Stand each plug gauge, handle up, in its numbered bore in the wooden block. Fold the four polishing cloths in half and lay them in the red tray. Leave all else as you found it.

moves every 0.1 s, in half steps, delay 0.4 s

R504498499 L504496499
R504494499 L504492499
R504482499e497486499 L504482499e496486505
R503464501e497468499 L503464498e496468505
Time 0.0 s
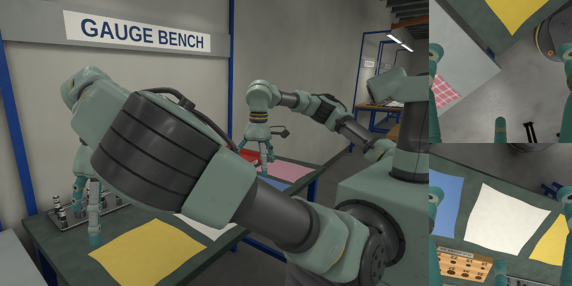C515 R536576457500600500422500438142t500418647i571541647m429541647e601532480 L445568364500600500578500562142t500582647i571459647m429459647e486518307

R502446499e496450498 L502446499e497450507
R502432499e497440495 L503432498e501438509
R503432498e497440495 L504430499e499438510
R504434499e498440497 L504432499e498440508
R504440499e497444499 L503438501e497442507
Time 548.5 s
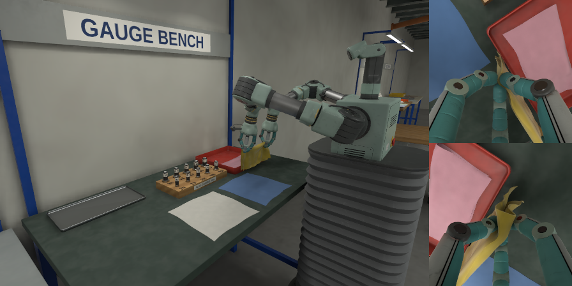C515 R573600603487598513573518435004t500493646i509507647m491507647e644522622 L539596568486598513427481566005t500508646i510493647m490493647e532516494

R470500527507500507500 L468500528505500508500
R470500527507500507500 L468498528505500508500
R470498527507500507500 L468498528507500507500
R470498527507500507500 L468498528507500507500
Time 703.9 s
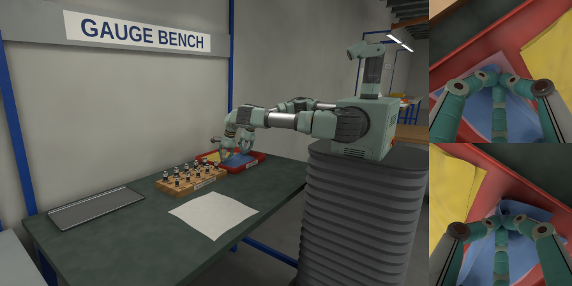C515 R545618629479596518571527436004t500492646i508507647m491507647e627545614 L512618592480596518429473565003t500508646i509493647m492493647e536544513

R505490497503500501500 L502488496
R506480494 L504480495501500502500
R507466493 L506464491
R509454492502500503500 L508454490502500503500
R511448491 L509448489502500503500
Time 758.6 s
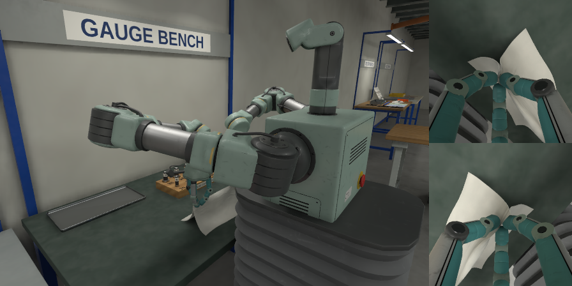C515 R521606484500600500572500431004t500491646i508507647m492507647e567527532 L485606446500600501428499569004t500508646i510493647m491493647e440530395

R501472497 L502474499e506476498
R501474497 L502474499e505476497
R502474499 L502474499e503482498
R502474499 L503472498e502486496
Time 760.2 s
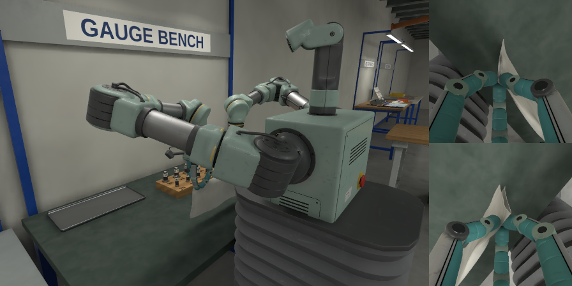C515 R520590484500600500573500432005t500491646i508507647m491507647e570517530 L485590446500600501426499568004t500507646i510493647m491493647e442519392

R502496499
hold
hold
hold
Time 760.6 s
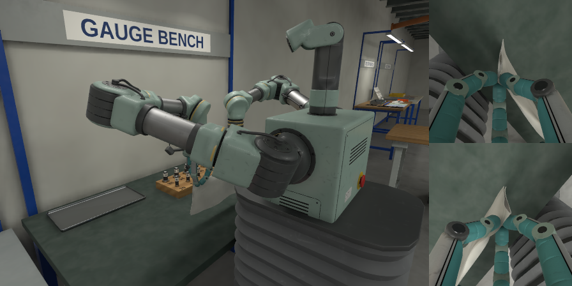C515 R519587484500600500575500433005t500491646i508507647m491507647e571515530 L485587446500600501426499567004t500507646i510493647m491493647e442517392

hold
hold
hold
hold
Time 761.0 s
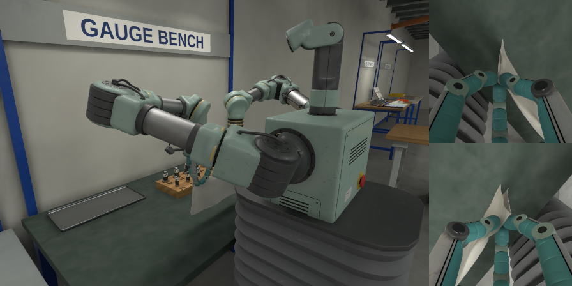C515 R519587484500600500575500434005t500491646i508507647m491507647e571515530 L485587446500600501425499567004t500507646i510493647m491493647e442517392

hold
hold
hold
hold
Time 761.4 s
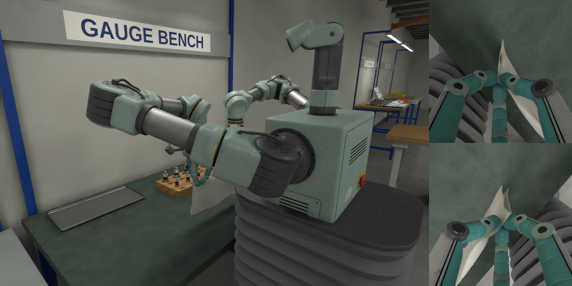C515 R519587484500600500575500434005t500491646i508507647m491507647e571515530 L485587446500600501425499567004t500507646i510493647m491493647e442517392

hold
hold
hold
hold
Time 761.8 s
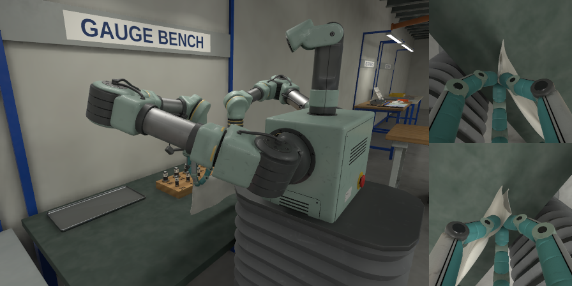C515 R519587484500600500575500434005t500491646i508507647m491507647e571515530 L485587446500600501425499567004t500507646i510493647m491493647e442517392

hold
hold
hold
hold
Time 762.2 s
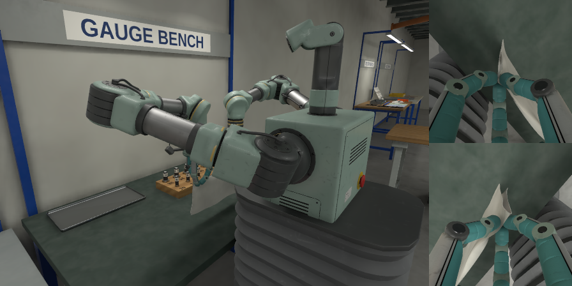C515 R519587484500600500575500434005t500491646i509507647m491507647e571515530 L485587446500600501425499567004t500507646i510493647m491493647e442517392

hold
B500497500
B500490500
B500481500
B500473500
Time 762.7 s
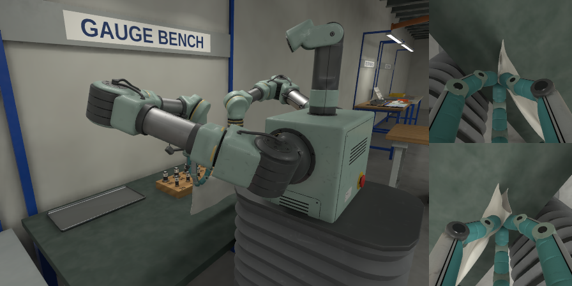C515 R519587484500600500575500434005t500491646i509508647m491507647e571515530 L485587446500600501425499567004t500507646i510493647m491493647e442517392

L509496506 B500465500
B500458500
B500451501
B500445501
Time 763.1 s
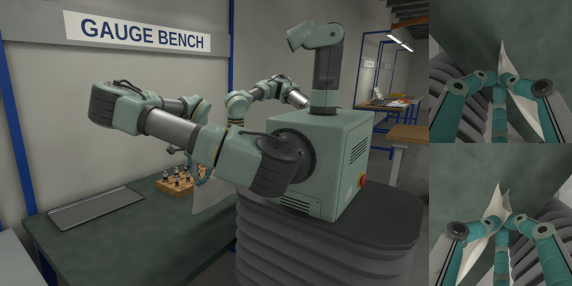C515 R521587486500600500575500434005t500491646i509508647m491507647e573515532 L487587448500600501425499567004t500507646i510493647m491493647e445517394

B500440501
B500436500
B500432500
B500429500
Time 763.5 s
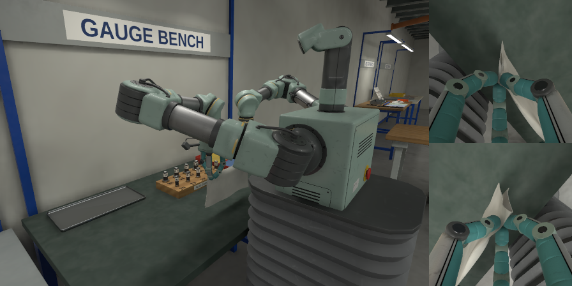C515 R532587499500600500575500434005t500491646i509508647m491507647e584515545 L498587461500600501425499567004t500507646i510493647m491493647e456517406

B501427500
B501426500
B500427501
B500429501
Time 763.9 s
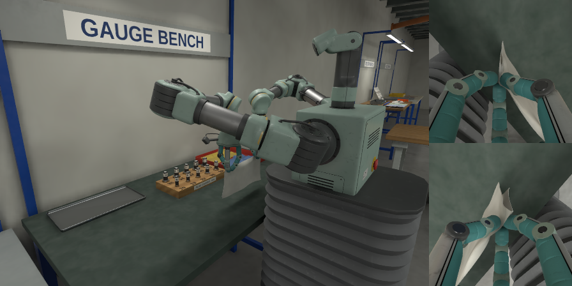C515 R549587518500600500575500434005t500491646i509508647m491507647e601515563 L515587479500600501425499567004t500507646i510493647m491493647e473517425

B500431500
B500434500
B500438501
B500443501
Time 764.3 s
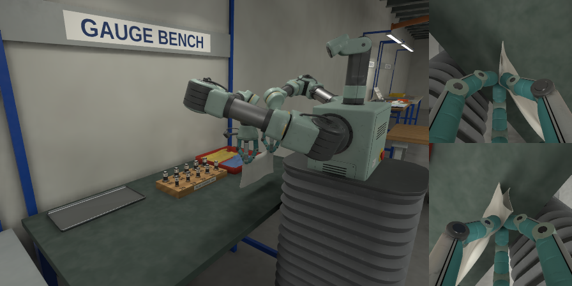C515 R569587540500600500575500434005t500491646i509508647m491507647e620515585 L535587502500600501425500566004t500507646i510493647m491493647e492517447

B500448500
B500455500
B500463500
B500470500
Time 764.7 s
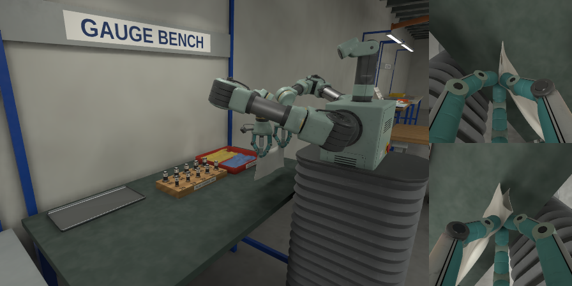C515 R587587560500600500575500434005t500491646i509508647m491507647e638515605 L553587522500600501425499566004t500507646i510493647m491493647e510517467

B500478500
B500486500
hold
hold
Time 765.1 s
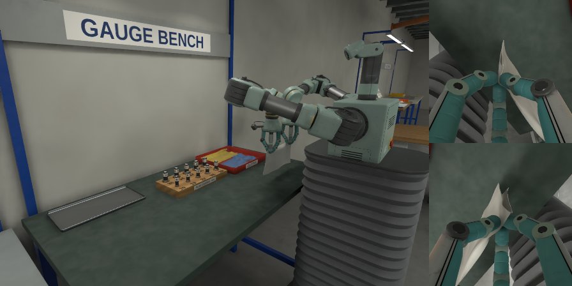C515 R599587573500600500575500434005t500491646i509508647m491507647e650515619 L565587535500600500425499566004t500507646i510493647m491493647e523517480

hold
hold
hold
hold
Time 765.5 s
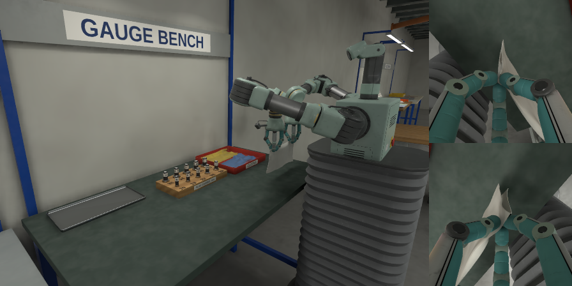C515 R604587579500600500575500434005t500491646i509508647m491507647e655515624 L570587541500600501425499566004t500507646i510493647m491493647e527517485

hold
hold
hold
hold
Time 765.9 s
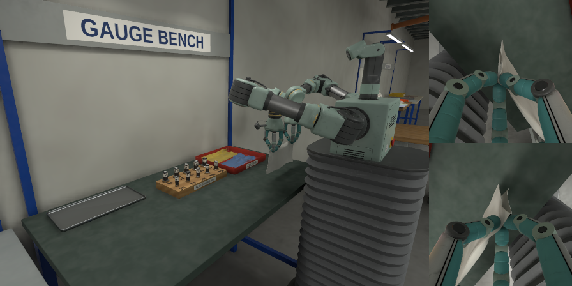C515 R603587578500600500575500434005t500491646i509508647m491507647e655515624 L569587540500600501425499566004t500507646i510493647m491493647e527517485

hold
R498500504 L497500502
R489502509501500502500 L489502509501500502500
R478506522502500503500 L478506522502500503500
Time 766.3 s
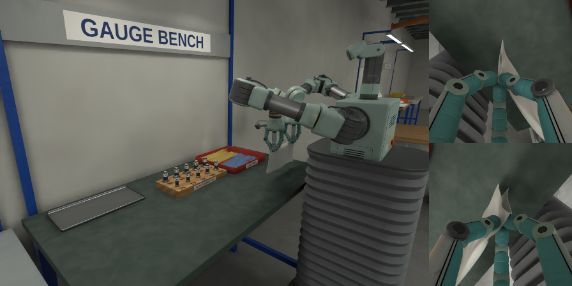C515 R604587579500600500575500434005t500491646i509508647m491507647e655515624 L570587540500600501425499566004t500507646i510493647m491493647e527517485

R467508529506500506500 L466508532506500506500
R458510537506500506500 L459510539506500506500
R455512541507500507500 L455512541507500507500
R454512542507500507500 L454512542507500507500
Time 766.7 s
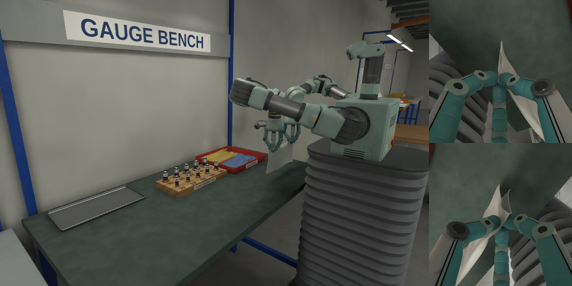C515 R603587580500600500575500434005t500492646i509508647m491507647e655515624 L568587541500600501425499566004t500507646i510493647m491493647e527517485

R454512542505502508500 L454512542505500508500
R454512542505502508500 L454510542505502508500
R454514542507502507500 L454510542507502507500
R454514542507500507500 L454512542507500507500
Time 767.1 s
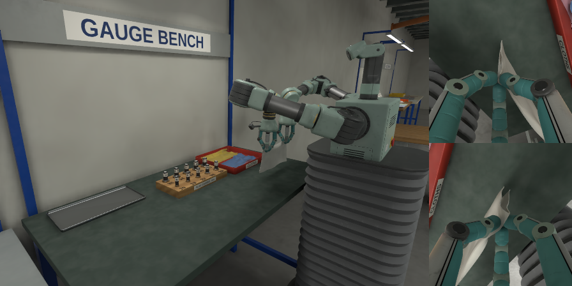C515 R596589586497600503575505434005t500492646i509508647m491508647e654516624 L562589548497600504425495566004t500507646i510493647m491493647e527518486

R455512541507500507500 L454512542507500507500
R455510541507500507500 L454512542507500507500
R457510540507500507500 L455510541507500507500
R459510539507500507500 L459508539506500506500
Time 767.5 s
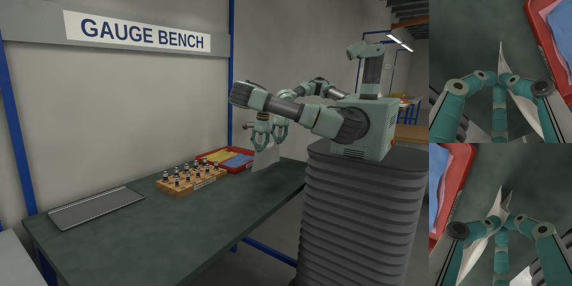C515 R588592593493600506574509434005t500492646i509508647m491508647e652518624 L554591555493599507426490567004t500507646i510493647m491493647e527519489

R461508535504500507500 L461506535504500507500
R463506531504500507500 L463506531504500507500
R465504530504500507500 L465506530504500507500
R465504530506500506500 L466504532506500506500
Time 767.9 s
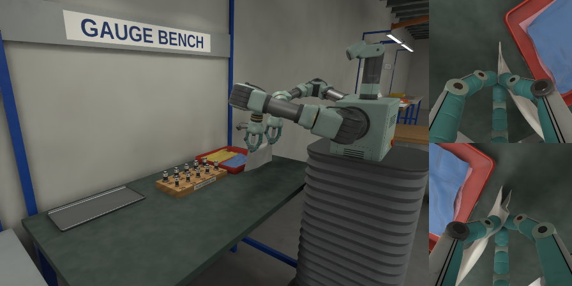C515 R580594600489599510574515434005t500492646i509507647m491507647e649520624 L546594562489599511426485566004t500507646i510493647m491493647e528521491

R466502532506500506500 L466502532506500506500
R465502530506500506500 L465502530506500506500
R467502529504500507500 L467502529506500506500
R468502528504500507500 L468500528506500506500
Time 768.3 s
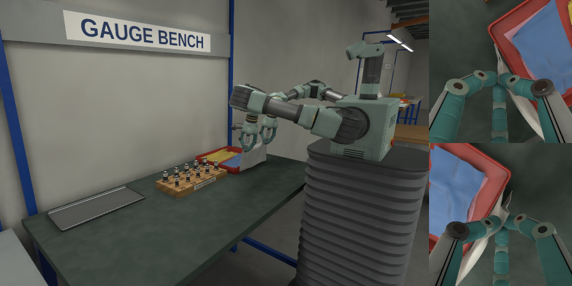C515 R575595605487598512573518434005t500492646i509507647m491507647e647522623 L541595567486598512427482566004t500507646i510493647m491493647e528523494

R470500527504500507500 L470500527506500506500
R472500526506500506500 L472498526507500507500
R472498526507500507500 L472498526507500507500
R472498526507500507500 L472498526507500507500
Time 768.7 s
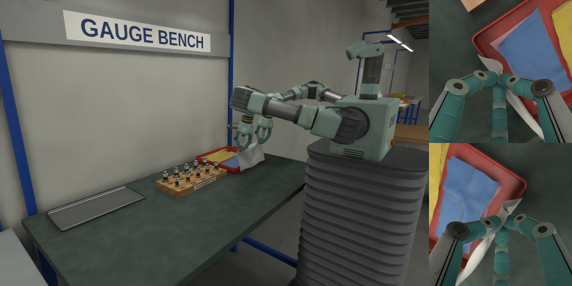C515 R568596611483597515573522435005t500492646i509507647m491507647e644523622 L534596573483597516428477565004t500507646i510493647m491493647e529524496

R472498526507500507500 L472498526505500508500
R472498526506500506500 L472498526504500507500
R473498525506500506500 L473498525504500507500
R473498525507500507500 L472498526506500506500
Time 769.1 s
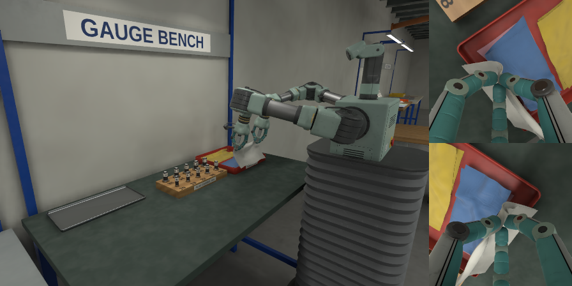C515 R563597615480596518572527436005t500492646i509507647m490507647e642525622 L529596578480596519428473564004t500507646i510493647m491493647e529526498

R472500523505500508500 L472500523507500507500
R474500522505500508500 L472500523507500507500
R475500524504500507500 L474500522507500507500
R475498524506500506500 L477500523506500506500
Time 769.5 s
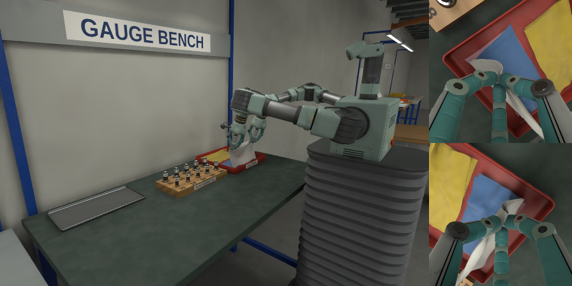C515 R558597620477595521571531437005t500492646i509507647m490507647e640526621 L524596582477595521429468564004t500507646i510493647m491493647e530527500

R475500524506500506500 L477498523506500506500
R475500521506500506500 L477500523504500507500
R475502521506500506500 L475500521504500507500
R475502521504500507500 L475502521504500507500
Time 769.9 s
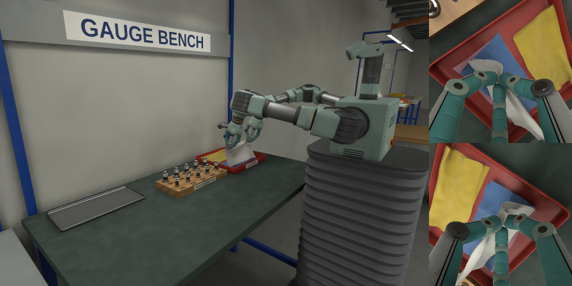C515 R553597624473593524570536438005t500492646i509507647m490507647e638527620 L519597586473593525431464562004t500507646i510493647m491493647e530528502

R477502523504500507500 L475502521506500506500
R477502520504500507500 L477502520506500506500
R479502519506500506500 L479504519506500506500
R479504516506500506500 L480504518506500506500
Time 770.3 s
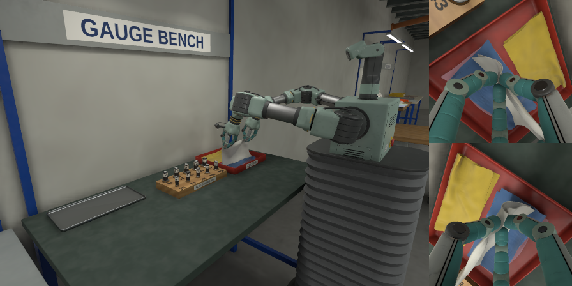C515 R549597628471592526569539439005t500492646i509507647m490507647e636529619 L515597590471592527432461561004t500507646i510493647m491493647e531530504

R482504517506500506500 L480504518506500506500
R482504517506500506500 L482504517506500506500
R484504515504500507500 L482504517504500507500
R484504513503500505500 L484504513503500505500
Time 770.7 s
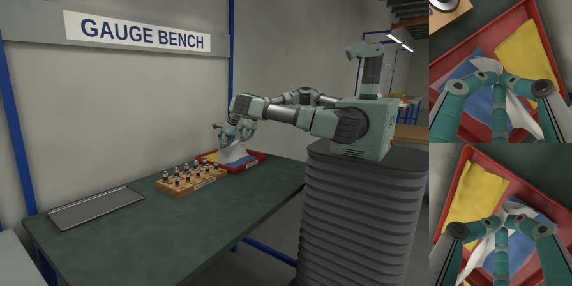C515 R545598632468590529567543440005t500492646i509507647m490507647e634531618 L511598594468590530433456560004t500507646i510493647m491493647e532532506

R488504510503500505500 L488502510503500505500
R493502507 L492502505
hold
hold
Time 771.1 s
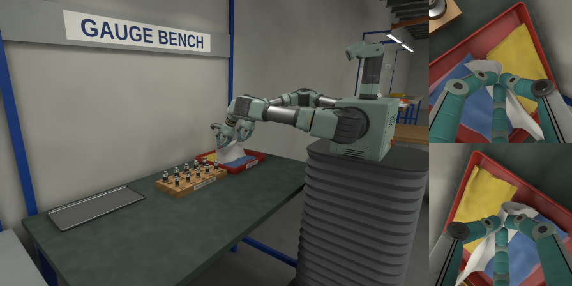C515 R542599634466589531566546441005t500492646i509507647m490507647e632533617 L508599597466588532434453559004t500507646i510493647m491493647e533534508

hold
L503496498
hold
hold
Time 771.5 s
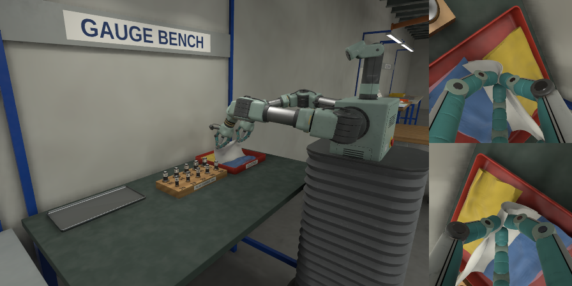C515 R540600636464588532565548442005t500492646i509507647m490507647e631535617 L506600599464587533435451558004t500507646i510493647m491493647e533536509

hold
L503496498
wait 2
R498500501 L500500500
R493502504501500502500 L495504503501500502500
R488508508504500502500 L489508509504500502500
R486510512505500504500 L484510513505500504500
R485514514505500504500 L483512514505500504500
R484514515504500507500 L483512514504500507500
R484514515504500507500 L484514513
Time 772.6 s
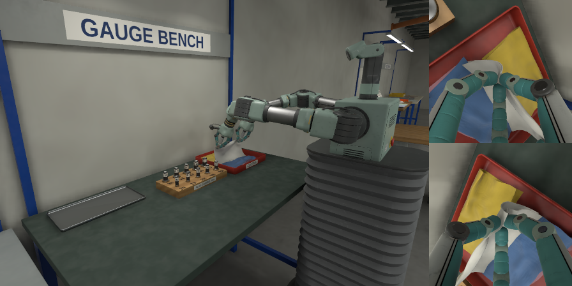C515 R539600637464587532565549442005t500492646i509507647m490507647e631535617 L505600599464587533435451558004t500507646i510493647m491493647e533536510

R484514513504500507500 L485514514504500507500
R486514512505500504500 L486514512505498504500
R488514510505500504500 L487516513505500504500
R488514510 L488516510505500504500
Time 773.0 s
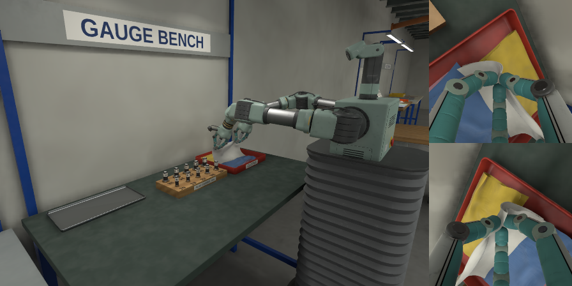C515 R536603639462586534564551443005t500492646i509507647m490507647e629538616 L502602601462586535436448557004t500507646i510493647m491493647e534539511

R489518509503500505500 L489516509503500505500
R489518509 L489516509503500505500
R491518508503500505500 L491518508
R491518508 L491520508504500502500
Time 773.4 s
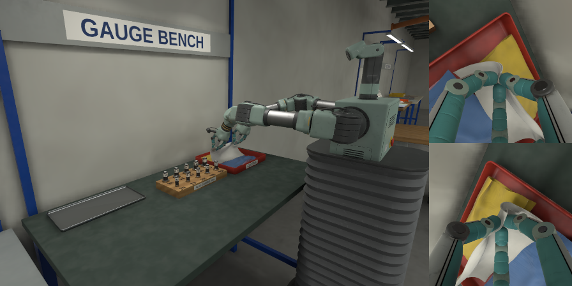C515 R533605642460584536563554444005t500492646i509507647m490507647e627541615 L500605604460584537438445556004t500507646i510493647m491493647e535542513

R493518507505500504500 L493518507504500502500
R493518507 L492518505505500504500
R493518507 L492518505
R494518506502500503500 L492516505502500503500
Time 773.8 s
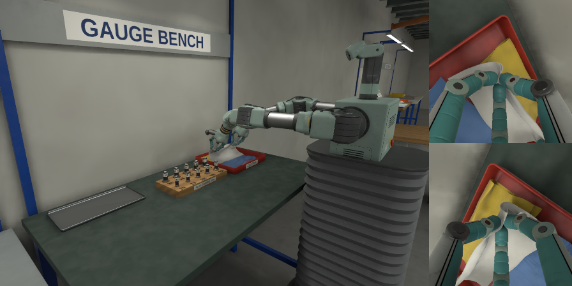C515 R531608644458583537562556445005t500492646i509507647m490507647e625544613 L498607606458582538439443555004t500507646i510493647m491493647e537545515

R493516504502500503500 L494516506502500503500
R496514505 L496516505502500503500
R496514505502500503500 L496516505
R496516505502500503500 L495514503502500503500
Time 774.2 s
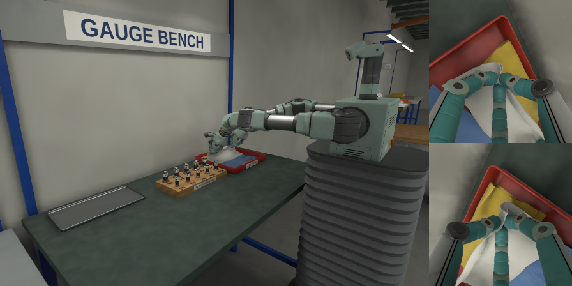C515 R530612645457581539561558446005t500492646i510507647m490507647e624548612 L496611608457581540440441554004t500507646i510493647m491493647e538548516

R495516503 L495516503502500503500
R495514503504500502500 L497516502
R497512502 L497512502502500503500
R500508500 L498506501
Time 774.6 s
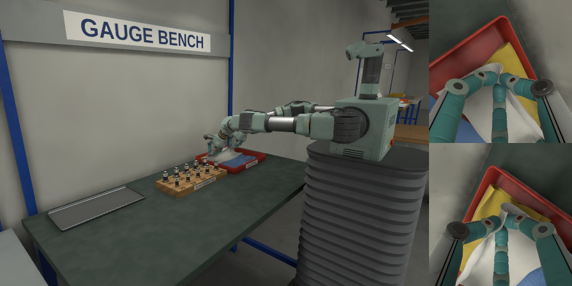C515 R528615647455580540560560447005t500492646i510507647m490507647e622550611 L494615609456580541441440553004t500507646i510493647m491493647e539551518

hold
hold
hold
hold
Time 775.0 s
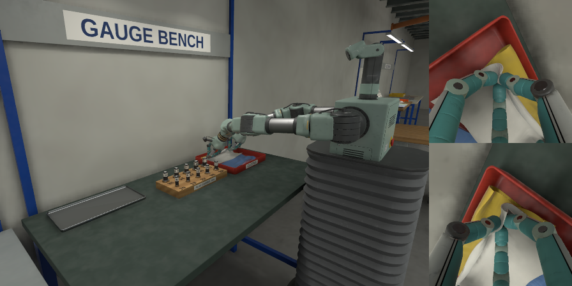C515 R527618648454579541559561447005t500492646i510507647m490507647e621553609 L493617610455579541441439553004t500507646i510493647m491493647e541554520

hold
L506496494
R504496495
L504496492
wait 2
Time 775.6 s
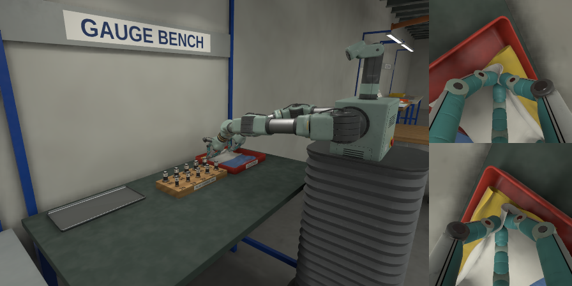C515 R526619648454579541559561448005t500492646i510507647m490507647e621554609 L492618611454578542442438553004t500507646i510493647m491493647e541555520

R505496497
hold
Lt500508500
Lt500508499
